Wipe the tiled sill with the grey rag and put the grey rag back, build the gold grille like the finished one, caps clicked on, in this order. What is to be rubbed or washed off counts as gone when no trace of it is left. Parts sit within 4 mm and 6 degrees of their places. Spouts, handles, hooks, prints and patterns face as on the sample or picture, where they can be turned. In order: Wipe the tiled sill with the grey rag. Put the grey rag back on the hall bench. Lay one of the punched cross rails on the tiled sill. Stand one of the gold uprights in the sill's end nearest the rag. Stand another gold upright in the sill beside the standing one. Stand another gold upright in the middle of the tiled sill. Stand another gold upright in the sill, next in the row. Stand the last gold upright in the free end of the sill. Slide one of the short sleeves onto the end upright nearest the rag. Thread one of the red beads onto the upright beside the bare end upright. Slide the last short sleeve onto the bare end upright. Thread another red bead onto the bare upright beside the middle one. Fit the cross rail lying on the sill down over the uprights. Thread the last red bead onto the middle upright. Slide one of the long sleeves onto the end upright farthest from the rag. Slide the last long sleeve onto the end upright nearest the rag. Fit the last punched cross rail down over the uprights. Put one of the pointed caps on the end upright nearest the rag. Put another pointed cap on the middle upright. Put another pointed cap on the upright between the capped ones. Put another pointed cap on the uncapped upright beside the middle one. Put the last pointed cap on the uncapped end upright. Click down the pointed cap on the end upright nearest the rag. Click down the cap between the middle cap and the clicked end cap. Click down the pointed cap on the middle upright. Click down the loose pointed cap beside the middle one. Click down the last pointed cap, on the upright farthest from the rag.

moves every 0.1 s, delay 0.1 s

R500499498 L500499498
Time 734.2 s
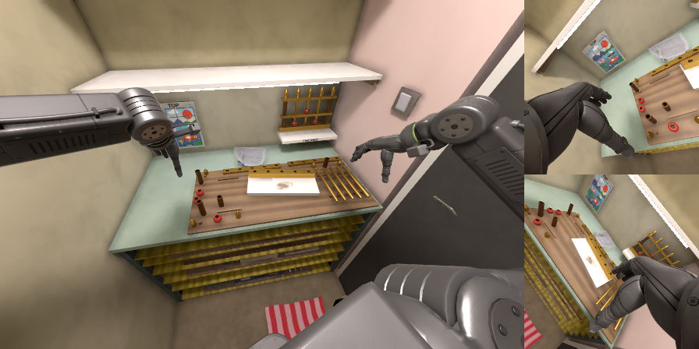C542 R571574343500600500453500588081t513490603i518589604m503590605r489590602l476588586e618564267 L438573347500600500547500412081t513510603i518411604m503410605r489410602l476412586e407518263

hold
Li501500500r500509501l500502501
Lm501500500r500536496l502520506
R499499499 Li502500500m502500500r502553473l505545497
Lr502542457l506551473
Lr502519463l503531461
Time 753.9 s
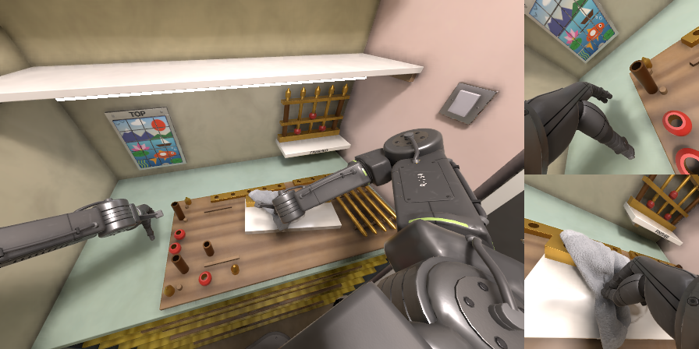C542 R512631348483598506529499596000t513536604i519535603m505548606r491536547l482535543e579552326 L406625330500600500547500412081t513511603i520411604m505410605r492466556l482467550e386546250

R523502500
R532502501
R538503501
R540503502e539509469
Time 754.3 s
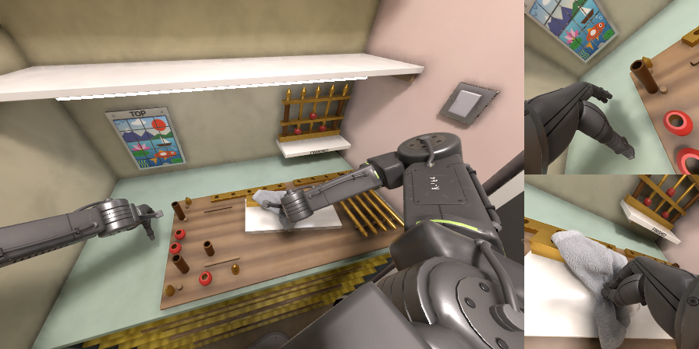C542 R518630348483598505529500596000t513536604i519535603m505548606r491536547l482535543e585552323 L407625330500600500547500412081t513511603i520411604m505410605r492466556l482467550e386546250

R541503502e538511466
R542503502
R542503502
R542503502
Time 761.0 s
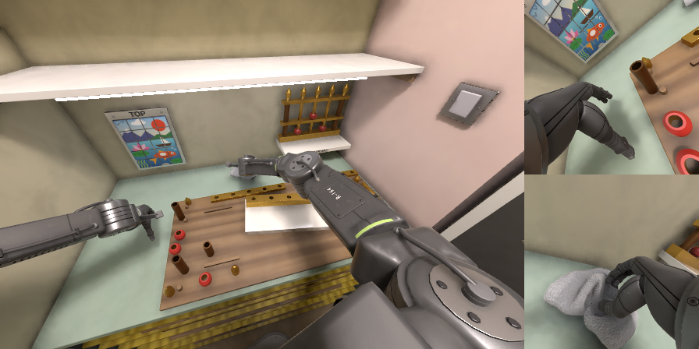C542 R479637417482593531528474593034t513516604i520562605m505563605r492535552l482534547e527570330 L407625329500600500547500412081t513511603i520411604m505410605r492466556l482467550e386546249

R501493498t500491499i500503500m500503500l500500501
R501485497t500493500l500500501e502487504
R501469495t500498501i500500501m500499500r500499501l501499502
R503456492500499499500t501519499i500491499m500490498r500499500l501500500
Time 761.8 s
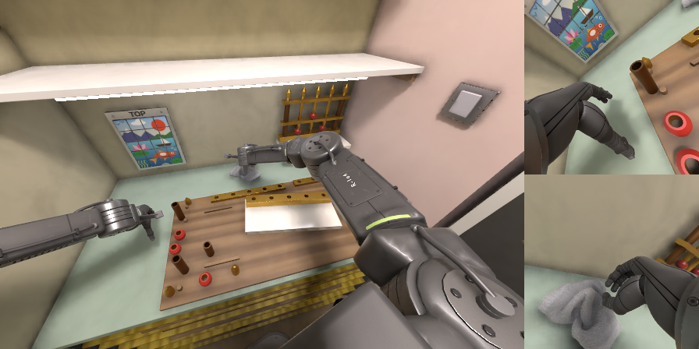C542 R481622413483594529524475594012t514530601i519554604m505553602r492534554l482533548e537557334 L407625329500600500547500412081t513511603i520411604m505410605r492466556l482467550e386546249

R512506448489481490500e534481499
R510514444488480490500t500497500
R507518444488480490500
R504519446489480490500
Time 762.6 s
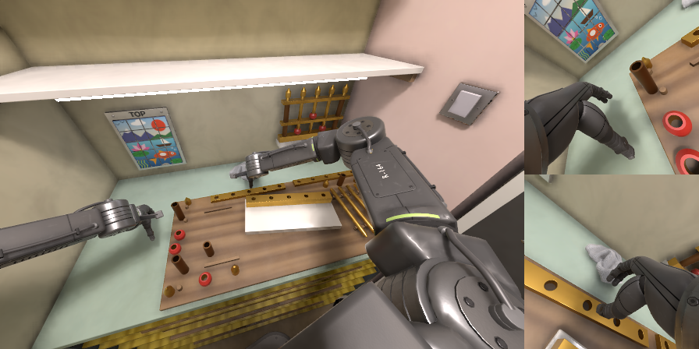C542 R485628383496600505483495598041t513512604i520566605m506566605r492534556l482533550e554550334 L407625330500600500547500412081t513511603i520411604m505410605r492466556l482467550e385546249

R500508492
hold
hold
hold
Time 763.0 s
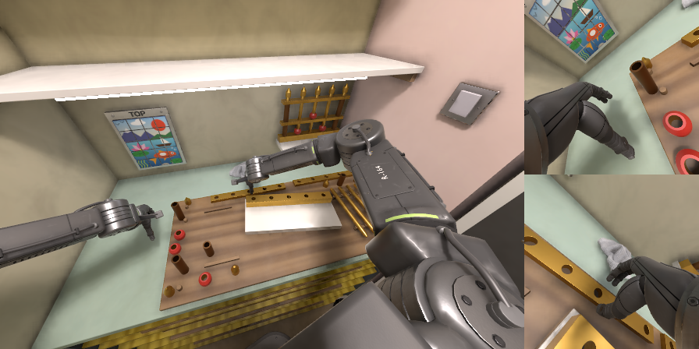C542 R485631380500600500476500597041t513512604i520566605m506566605r492534556l482533550e554551334 L407625329500600500547500412081t513511603i520411604m505410605r492466556l482467550e386546249

hold
R499502498
R497506496
R496512496
R497517497
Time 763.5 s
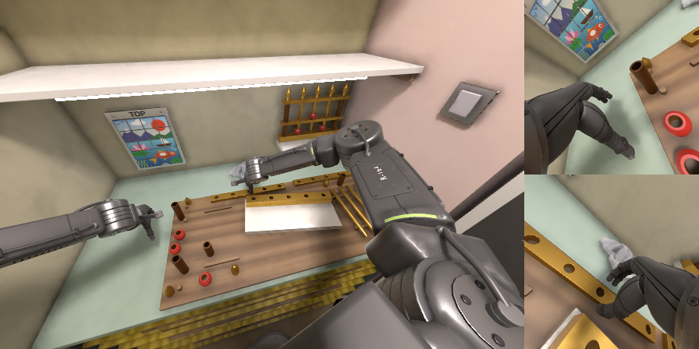C542 R485633379500600500476500597041t513512604i520566605m506566605r492534556l482533550e554552334 L407625329500600500547500412081t513511603i520411604m505410605r492466556l482467550e385546249

R499517498
R500513498
R500508499
Rm499499500
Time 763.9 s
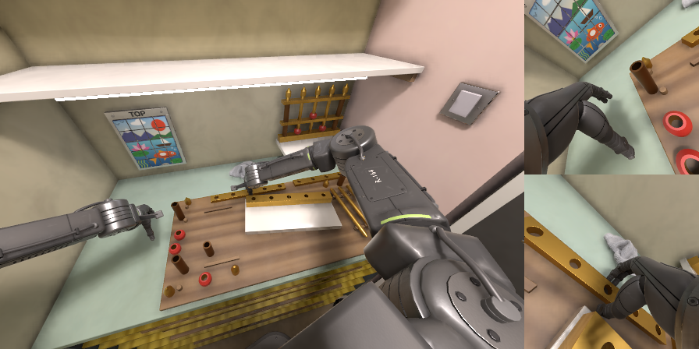C542 R484638379500600500476500597042t513512604i520567606m506567605r492534556l482533550e552555334 L407625329500600500547500412081t513511603i520411604m505410605r492466556l482467550e386546249

hold
Rt500503500i500497500m500497500
Rt500509500i500491500m500492500
Rt500504500i500496500m500499500
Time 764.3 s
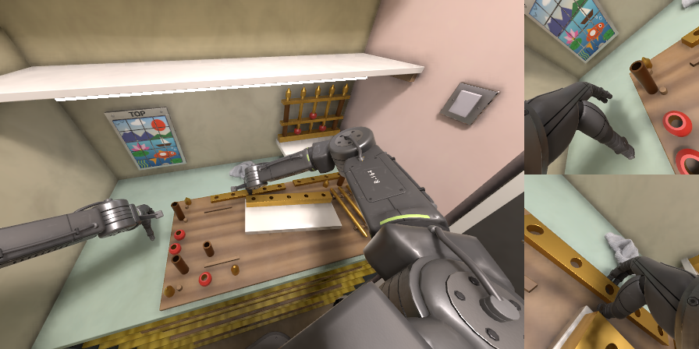C542 R484639379500600500476500597039t513514604i520565606m505565605r492534556l482533550e552555334 L407625329500600500547500412081t513511603i520411604m505410605r492466556l482467550e386546249

Rt500504499i499499499m500499499r500500499
Rt501509498i499498499m500497498r500500497l500500498
Rt502521495i499489498m500488497
R501498499i499489498l501500498
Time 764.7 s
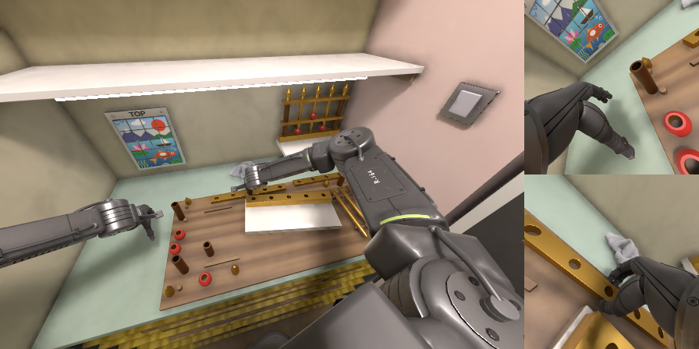C542 R484639379500600500476500597029t513520604i520562605m505562604r492534554l482533549e552556334 L407625329500600500547500412081t513511603i520411604m505410605r492466556l482467550e386546249

R501493499t501518495i499489498r500500498l501500498
R501486498r500500498
R505473498500501500500r500500498l500500498
R512461496500502500500r500500498l500500498e516477498 Le501500501
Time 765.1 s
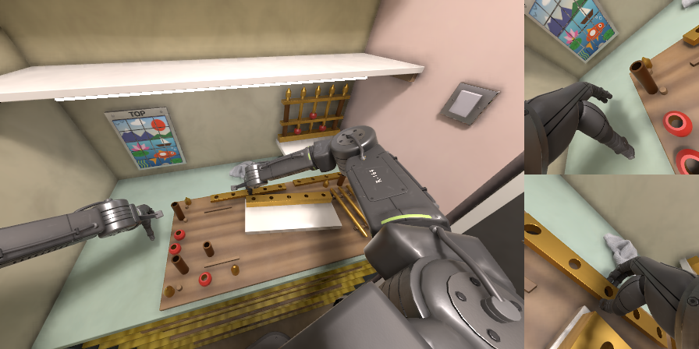C542 R485636378500600500476500597027t513521604i520560605m506560605r492534551l483533546e553555334 L407625329500600500547500412081t513511603i520411604m505410605r492466556l482467550e386546249

R524454492500503500500
R537453486500504500500t502519494r500500498l500501498
R547460477499504500500
R553468470499504499500
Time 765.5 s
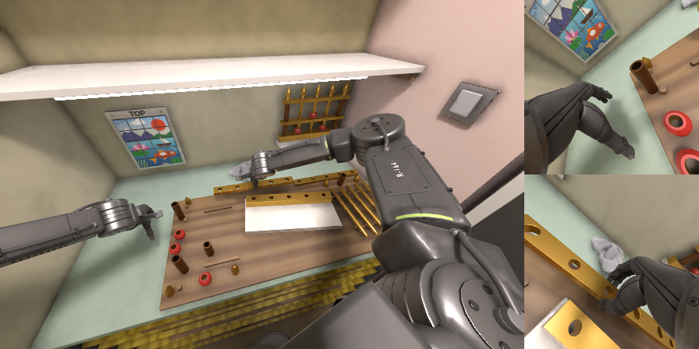C542 R492623376500600500479500598027t513521604i520560605m506560605r492534549l482534544e561547332 L407625329500600500547500412081t513511603i520411604m505410605r492466556l482467550e386546249

R555479462499505499500m499490497r500501499l500501499
R554488456500505499500
R551498451500505500500
R548506449500505500500
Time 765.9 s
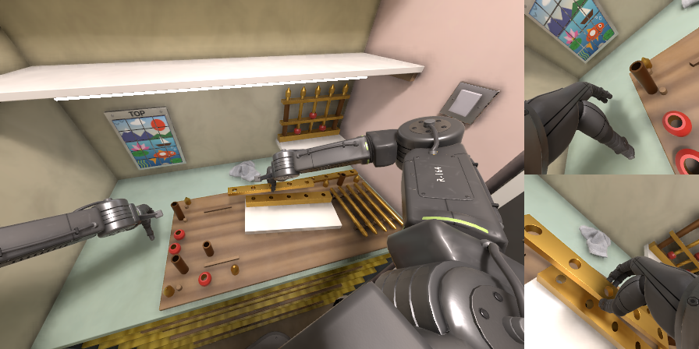C542 R507616367500600500484500599027t513521604i520560605m505560605r492534548l482535543e580545325 L406625329500600500547500412081t513511603i520411604m505410605r492466556l482467550e385546249

R543516449499505500500r500501499
R538523451499505499500
R529528458499504499500
R521529468500504499500
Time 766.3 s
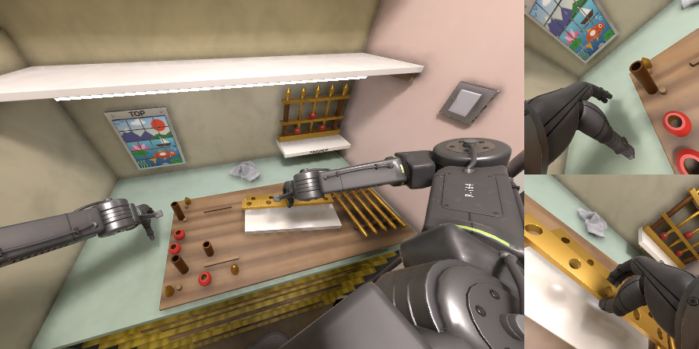C542 R522620352500600500489500599027t513521604i520560605m505560605r492535547l482535543e595550315 L406625330500600500547500412081t513511603i520411604m505410605r492466556l482467550e385546249

R512525478
R507518487500502500500
R503510492
hold
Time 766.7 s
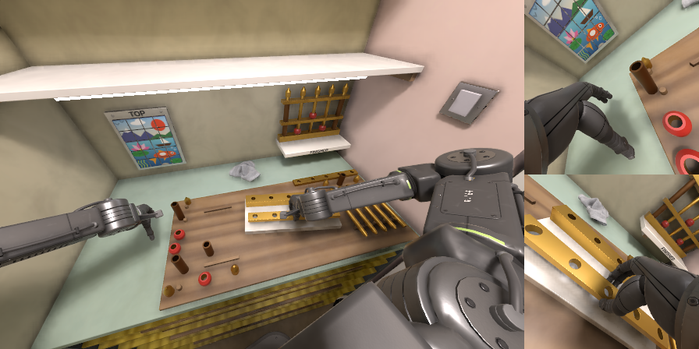C542 R527629343500600500493500600027t513521604i520560605m505560605r492535547l482535543e598554312 L406625330500600500547500412081t513511603i520411604m505410605r492466556l482467550e385546249

hold
hold
R500500499
hold
hold
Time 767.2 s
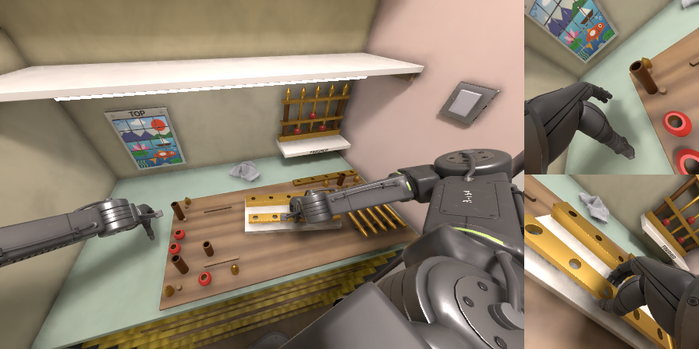C542 R527630343500600500493500600027t513521604i520560605m505560605r492535547l482535543e598554312 L406625330500600500547500412081t513511603i520411604m505410605r492466556l482467550e385546249

R500502499
R500505499
R500507499t500519495r499501500
R499507499
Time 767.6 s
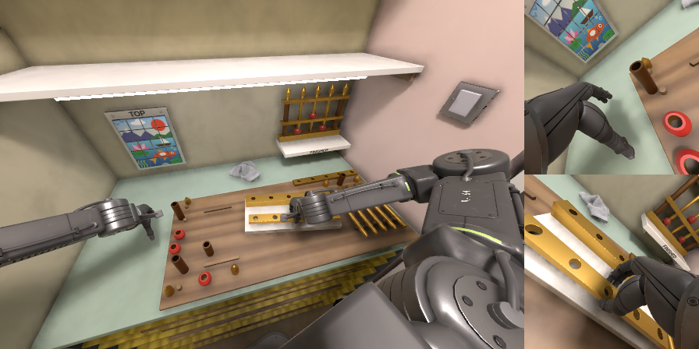C542 R527631343500600500493500600027t513521604i520560605m505560605r492535547l482535543e598554312 L406625330500600500547500412081t513511603i520411604m505410605r492466556l482467550e385546249

R499505499
hold
hold
hold
Rt501510498i500495499m500495499 L500495499
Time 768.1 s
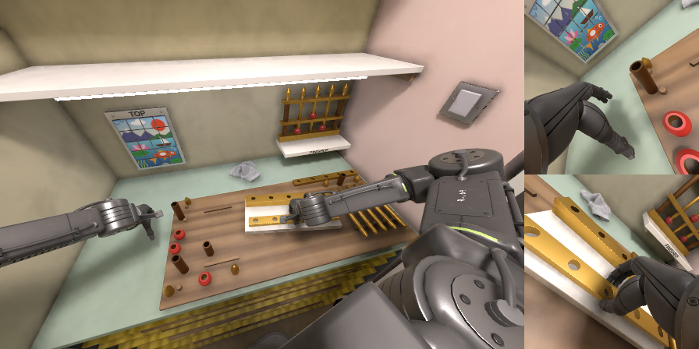C542 R527633343500600500493500600027t512521604i520560605m505560605r491536547l482535543e597555313 L406625330500600500547500412081t513511603i520411604m505410605r492466556l482467550e385546249

Rt501500500i500499500m500499500 L501488499
Rt500499500i500501500m500501500 L501477499
Rt500499500i500502500m500502500 L501468500e500481496
R501500499t500499500i500503500m500503500 L499464500e500479495
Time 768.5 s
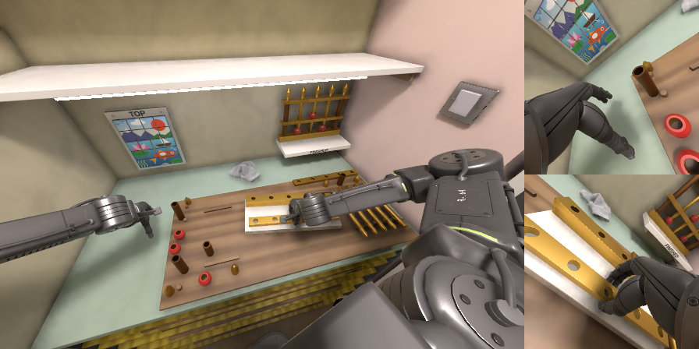C542 R527633343500600500493500600030t512518605i520561605m505561605r491536547l482535543e597555313 L407621330500600500547500412081t513511603i520411604m505410605r492466556l482467550e385544249

R501499499t500498500i500503500m500503500 L498465500e500478494
R500493499t500495500i500503500m500504500r500498502l500499503 L498472500e500484495
R500485500m500501500r500498503 L498479500
R499472502r501498504l500499505 L499488499
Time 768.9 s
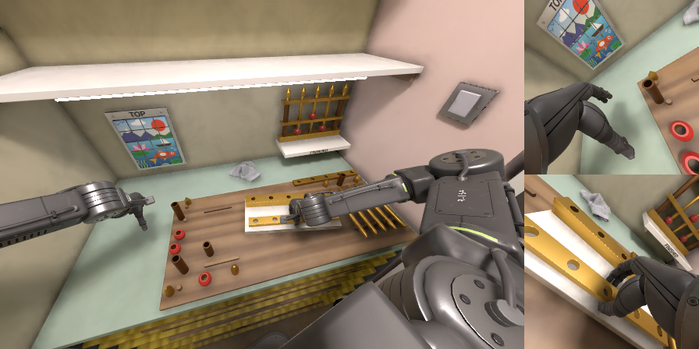C542 R527632343500600500493500600037t512515605i520565605m505566605r491535548l482534544e597555313 L406611330500600500547500412081t513511603i520411604m505410605r492466556l482467550e385538247

R497463507r500499505
R491460523t501500500
R485463539r500501503l500500501
R478467551r500500502l500500501
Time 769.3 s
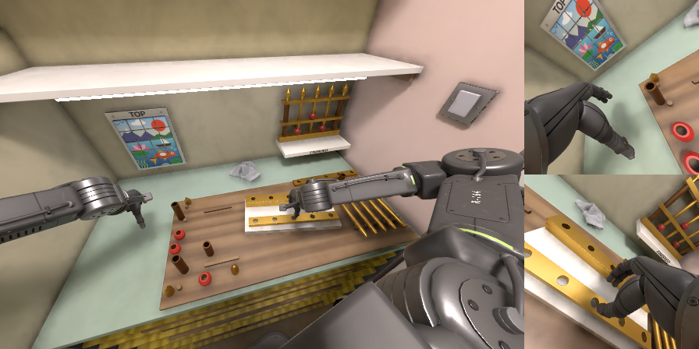C542 R526622347500600500493500600039t512513605i520565605m505565605r491533554l482534548e599553311 L406609330500600500547500412081t513511603i520411604m505410605r492466556l482467550e385536246

R475471555
R475474550r500500501l501500501
R479477541l501499501
R484481529
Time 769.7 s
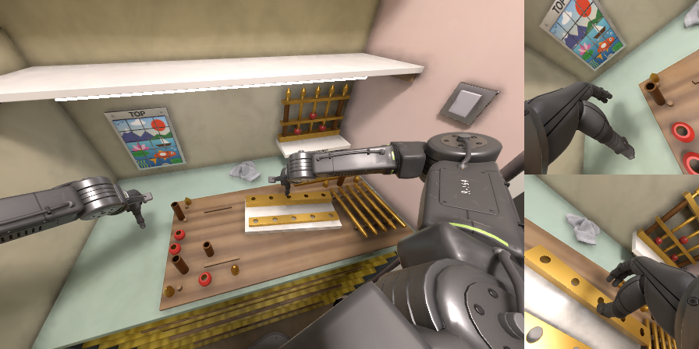C542 R519613364501600499493501600039t513513605i520565605m505565605r492534555l482534549e592549317 L406609330500600500547500412081t513511603i520411604m505410605r492466556l482467550e385536246

R489486519
R494492511
hold
hold
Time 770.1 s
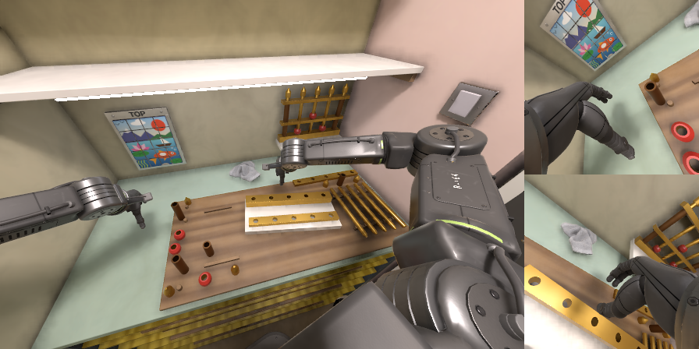C542 R515609370500600500493500600039t513513605i520565605m505565605r492534556l482533550e587547321 L406609330500600500547500412081t513511603i520411604m505410605r492466556l482467550e385536246

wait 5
R499499498
hold
hold
hold
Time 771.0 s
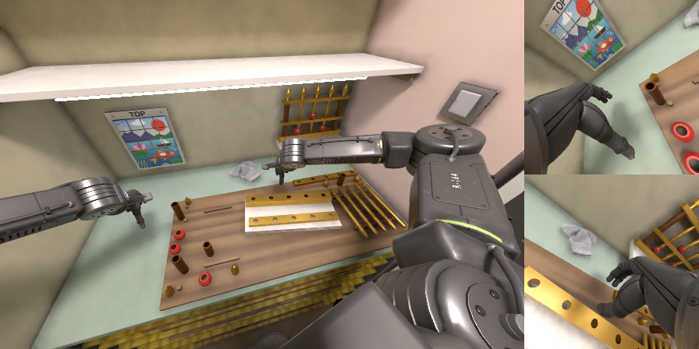C542 R515609371500600500493500600039t513513605i520565605m505565605r492534556l482533550e586547321 L406609330500600500547500412081t513511603i520411604m505410605r492466556l482467550e385536246

B499500499
B495496490
B487490473
B478484455
B472481444
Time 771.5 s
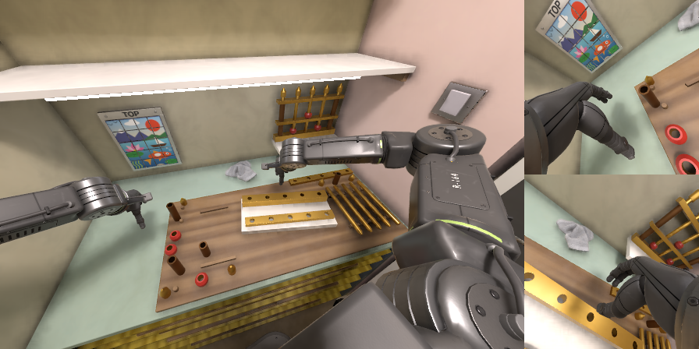C542 R516609370501600500493500600039t513513605i520565605m505565605r492534556l482533550e589547321 L407610330501600500547499412081t513511603i520411604m505410605r492466556l482467550e387536245

B470479441
B473481446
B479485458
B488492475
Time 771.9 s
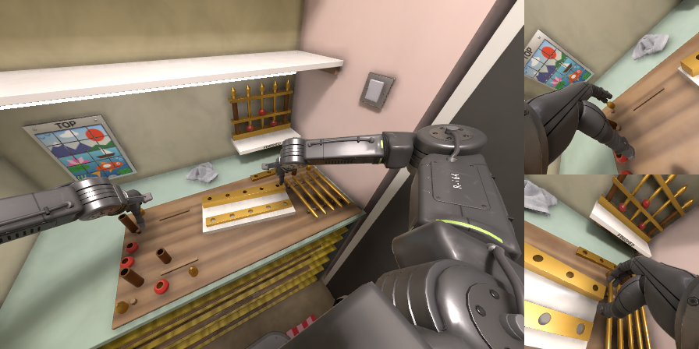C542 R514609371500600500493500600039t513513605i520565605m505565605r492534556l482533550e585547321 L406608330499600500547500412081t513511603i520411604m505410605r492466556l482467550e383536246

hold
R496500500
hold
hold
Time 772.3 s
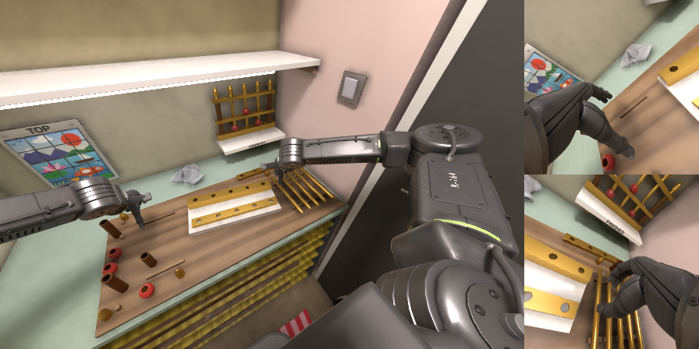C542 R514609371500600500493500600039t513513605i520565605m505565605r492534556l482533550e586547322 L405609330500600500547500412081t513511603i520411604m505410605r492466556l482467550e385537246

hold
hold
hold
hold
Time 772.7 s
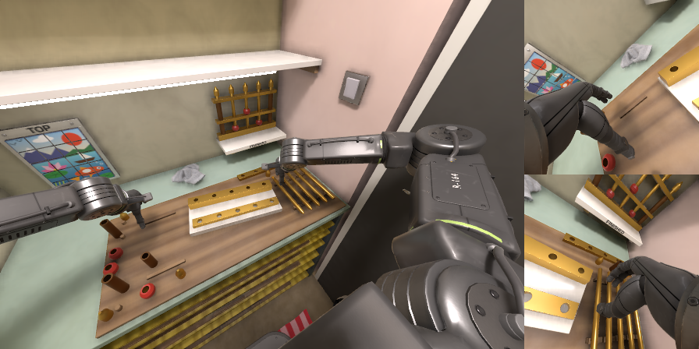C542 R515609371500600500493500600039t513513605i520565605m505565605r492534556l482533550e586547321 L406609330500600500547500412081t513511603i520411604m505410605r492466556l482467550e385536246

R499498499500498499500t500503500i500498500m500498500
R500497499500495499500t500505500i500495500m500495500
R500496501499489498500t500505500i500495500
R498497503498484497500t500505499m500498499r500500499
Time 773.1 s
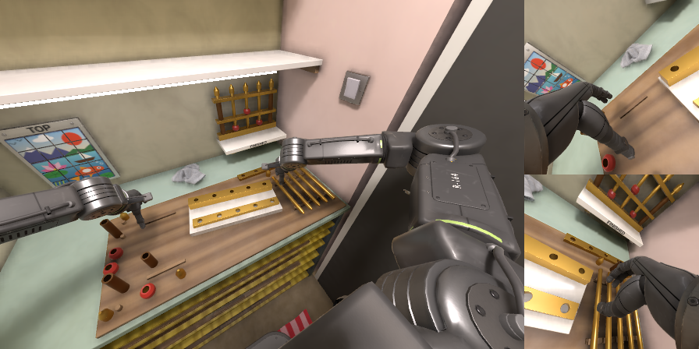C542 R515609371501600500491500600035t513516605i520563605m505563605r492534556l482533550e587547321 L406609330500600500547500412081t513511603i520411604m505410605r492466556l482467550e385536246

R497500505498480496500t500502500m500499500r500500499
R497503506497477495500t500506498i500497499m500497499
R498506506497476495500t500499500i500499500m500499500r500500501
R500507505497475495500
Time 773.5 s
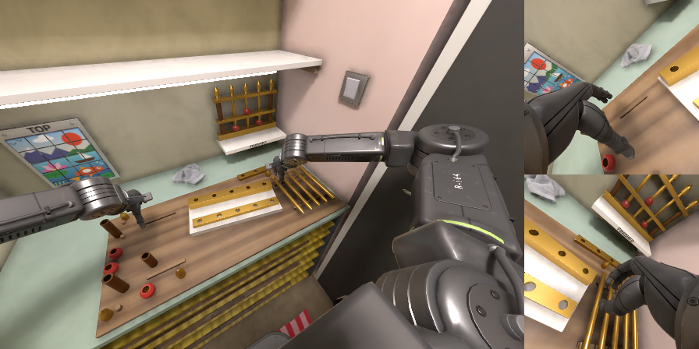C542 R514609372505600498472503596026t513521604i520559605m505559605r492534555l482533550e587547321 L406609330500600500547500412081t513511603i520411604m505410605r492466556l482467550e385536246

R501509504498475495500
R502509502498474495500i500501500
R502510501497474495500e497500502
R503510501497475495500e495497503
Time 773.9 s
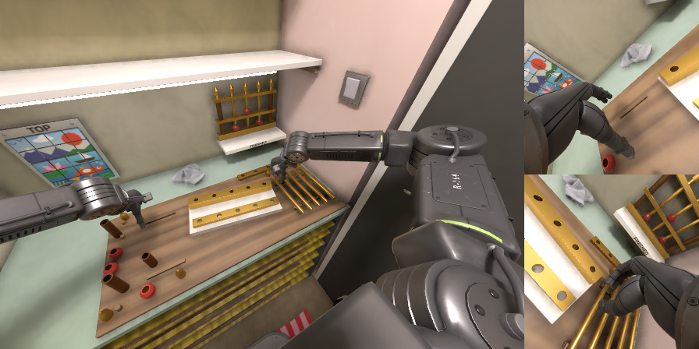C542 R514611374511599497450508586027t513519604i520559605m505559605r492534556l482533550e587547321 L406609330500600500547500412081t513511603i520411604m505410605r492466556l482467550e385536246

R503510501497475495500e494499504
R504510500498475495500e494500504
R504511499498474495500
R505511499497474495500
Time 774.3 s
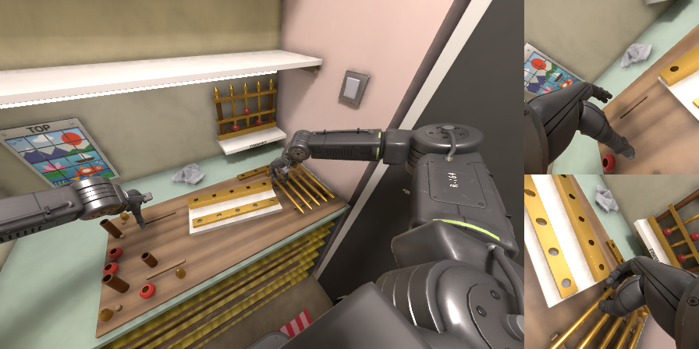C542 R516615374518598498426515566028t513519604i520560605m505559605r492534556l482533550e586547322 L406609330500600500547500412081t513511603i520411604m505410605r492466556l482467550e385536246

R505511499497474495500
R504510499497475495500
R504510498497475494500
R505510498497474494500
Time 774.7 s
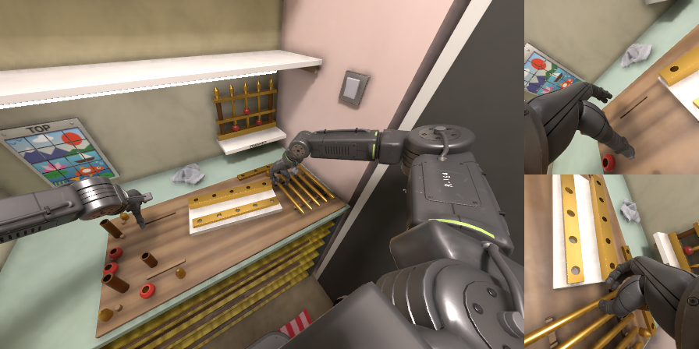C542 R517619375524597501412521542028t513519604i520560605m505559605r492534556l482533550e584548323 L406609330500600500547500412081t513511603i520411604m505410605r492466556l482467550e385536246

R505510498497474495500
R505510498497474495500
R505511498497475495500
R505511498498475495500
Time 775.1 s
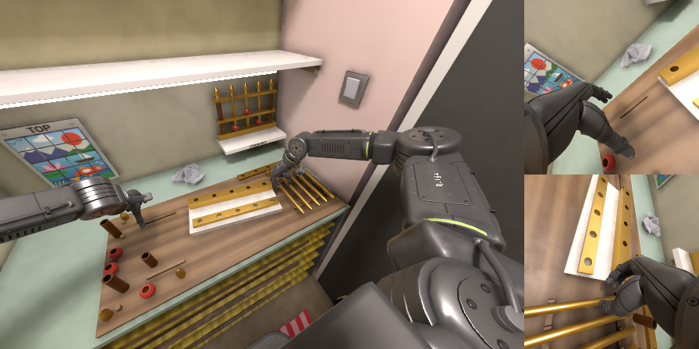C542 R519622375529596505405528515028t513519604i520560605m505559605r492534556l482533550e581550325 L406609330500600500547500412081t513511603i520411604m505410605r492466556l482467550e385536246

R505511499498474495500
R504510499497474494500e484504508
R504510499497475494500e483503508
R504510499497476495500
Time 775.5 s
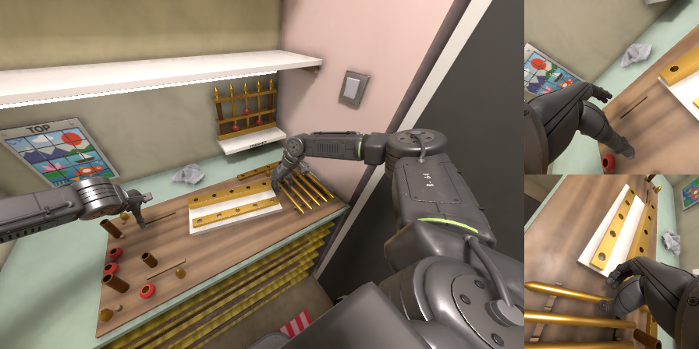C542 R521626375532594510406533491028t513519604i520560605m505559605r492534556l482533550e578552326 L406609330500600500547500412081t513511603i520411604m505410605r492466556l482467550e385536246

R504509499498478496500
R503507499498481496500
R503505499499486497500
R502503499499491498500
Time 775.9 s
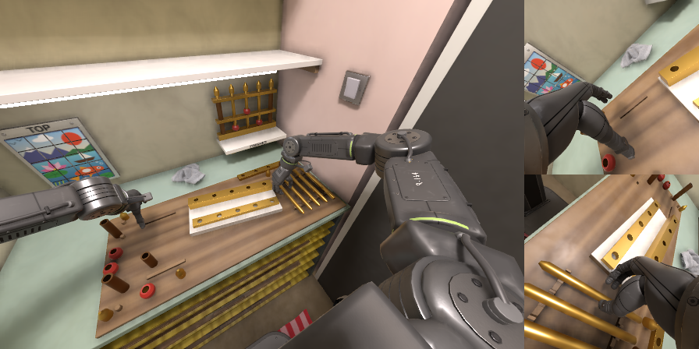C542 R522629375534593516414537466028t513519604i520560605m505559605r492534556l482533550e574553328 L406609330500600500547500412081t513511603i520411604m505410605r492466556l482467550e385536246

hold
R500500499500498499500
hold
hold
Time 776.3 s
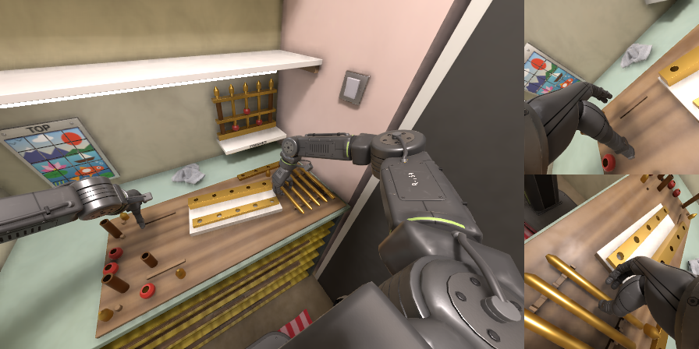C542 R523630375534592518419539457028t513519604i520560605m505559605r492534556l482533550e572554329 L406609330500600500547500412081t513511603i520411604m505410605r492466556l482467550e385536246

R501502501
R502505504
R504511505500499500500
R505516505
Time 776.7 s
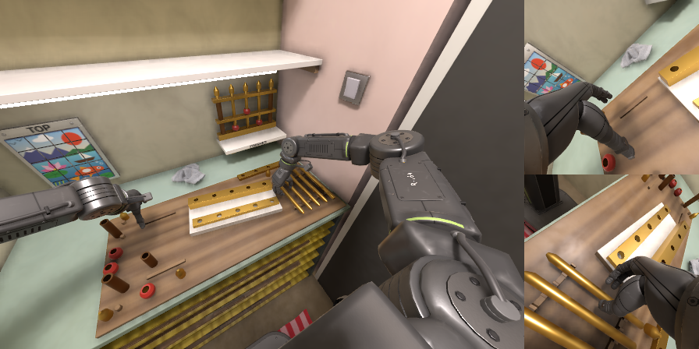C542 R523631376534592519419539457028t513519604i520560605m505559605r492534556l482533550e572554329 L406609330500600500547500412081t513511603i520411604m505410605r492466556l482467550e385536246

R505515503
R504512502
R503507500
hold
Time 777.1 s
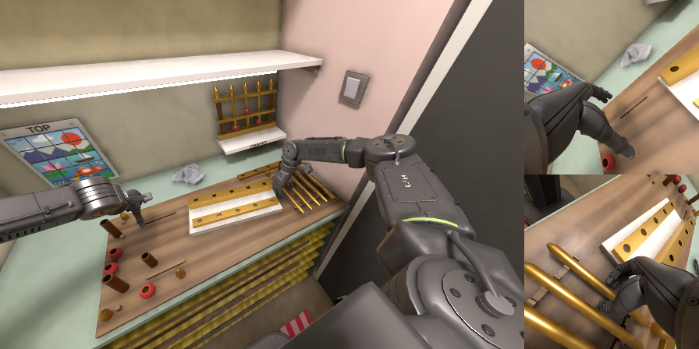C542 R524636377534592519419539456028t513519604i520560605m505559605r492534556l482533550e570557329 L406609330500600500547500412081t513511603i520411604m505410605r492466556l482467550e385536246

hold
Rt500502500i500497500m500498500
R500499499t500508500i500492500m500493500
Rt500505500i500495500m500496500r500500499
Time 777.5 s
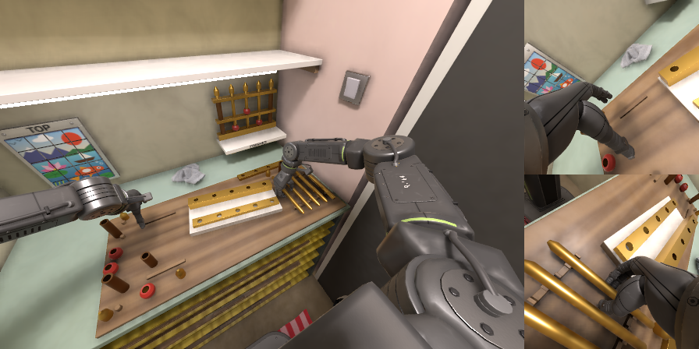C542 R525637378534592519419539456027t513519604i520559605m505559605r492534556l482533550e570558330 L406609330500600500547500412081t513511603i520411604m505410605r492466556l482467550e385536246

Rt500504499i500499499m500499499l500500499
Rt501506498i499498499m500498499r500500497l500500498
Rt501509497i499496498m500496498l501500498
Ri499496499r500500497l501500498
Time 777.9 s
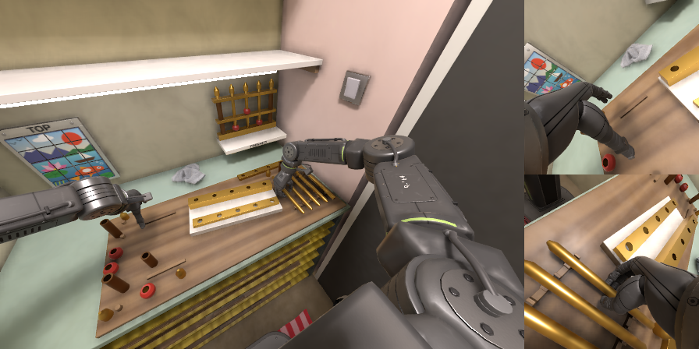C542 R525637378534592519419539456017t513526603i520556605m505556605r492534555l482533549e570558330 L406609330500600500547500412081t513511603i520411604m505410605r492466556l482467550e385536246

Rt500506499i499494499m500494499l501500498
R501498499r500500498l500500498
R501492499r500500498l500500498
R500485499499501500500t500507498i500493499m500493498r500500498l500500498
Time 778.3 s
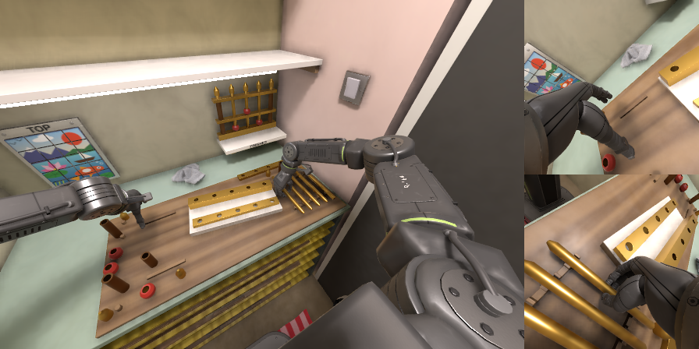C542 R525637378534592519419539456012t514530603i519555605m505555605r492533552l483533547e570558330 L406609330500600500547500412081t513511603i520411604m505410605r492466556l482467550e385536246

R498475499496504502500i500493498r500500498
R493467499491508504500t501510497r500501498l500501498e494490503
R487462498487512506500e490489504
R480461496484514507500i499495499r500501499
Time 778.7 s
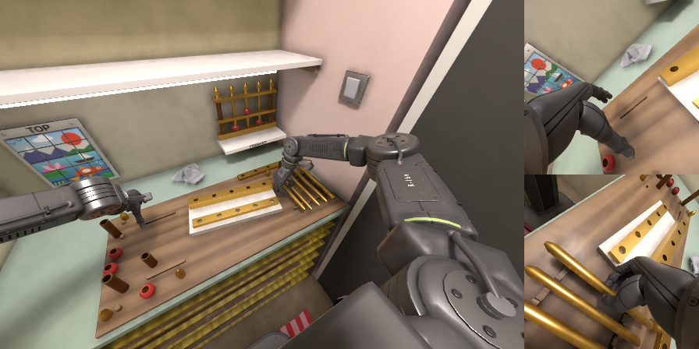C542 R524631378533593514417536457012t513529603i520553605m505553605r492534549l482533544e571555329 L406609330500600500547500412081t513511603i520411604m505410605r492466556l482467550e385536246

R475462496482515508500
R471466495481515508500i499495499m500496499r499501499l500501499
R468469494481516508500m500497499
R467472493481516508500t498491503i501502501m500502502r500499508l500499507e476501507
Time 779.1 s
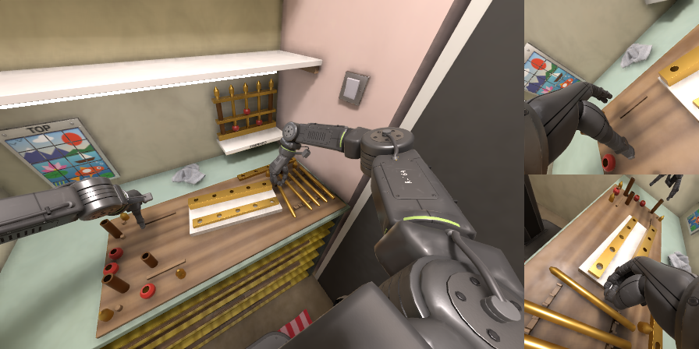C542 R518620376527596495410524465000t514538601i519548604m505548603r492534548l482534543e566553331 L406609330500600500547500412081t513511603i520411604m505410605r492466556l482467550e385536246

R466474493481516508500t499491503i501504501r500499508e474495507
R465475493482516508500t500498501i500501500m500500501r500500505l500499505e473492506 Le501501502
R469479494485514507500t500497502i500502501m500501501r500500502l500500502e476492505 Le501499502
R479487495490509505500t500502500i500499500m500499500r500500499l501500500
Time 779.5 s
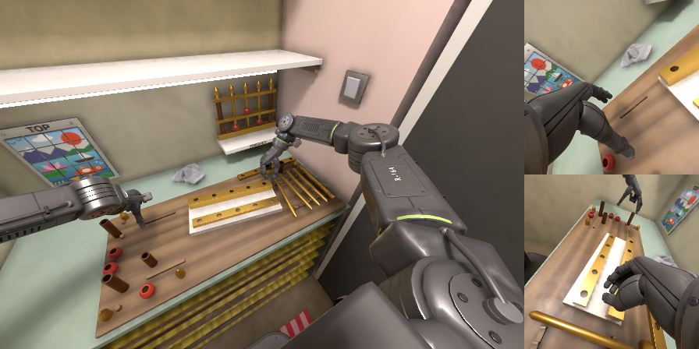C542 R507611374516594470403509478006t513531603i520550605m505549605r492534555l482533549e559552333 L406609330500600500547500412081t513511603i520411604m505410605r492466556l482467550e385536246

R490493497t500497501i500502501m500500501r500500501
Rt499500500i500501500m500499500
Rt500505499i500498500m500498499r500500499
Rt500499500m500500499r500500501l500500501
